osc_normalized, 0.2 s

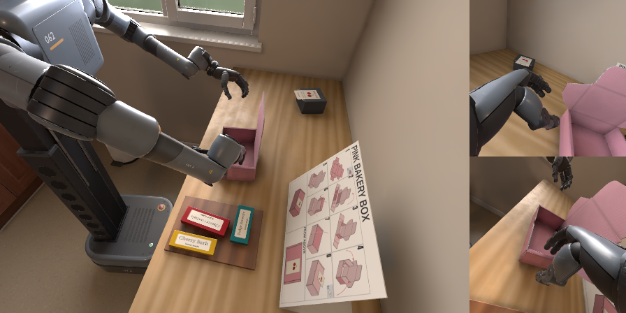R 565 -105 953, -5 1 -100, 30 96 0, 52, tips 17 13 124, 27 81 125, 6 81 125, -16 81 121. L 580 231 1022, 36 -74 -57, -89 -45 0, 55, tips 16 -11 124, 27 -83 125, 6 -83 125, -16 -83 121. Base. Camera 587 -649 1605, 0 67 -74, 100 4 3

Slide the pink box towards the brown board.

[0.003, -0.005, -0.069, 0.000, 0.000, 0.000, -0.08, 0.000, 0.000, 0.000, 0.000, 0.000, 0.000, 0.000, 0.000, 0.000, 0.000, 0.000, 0.000, 0.000, 0.000, 0.000, 0.000, 0.000, 0.000, -0.15, 0.000, 0.000, 0.000, 0.000, 0.000, 0.000, 0.000, 0.000, 0.000, 0.000, 0.000, 0.000, 0.000, 0.000, 0.000]
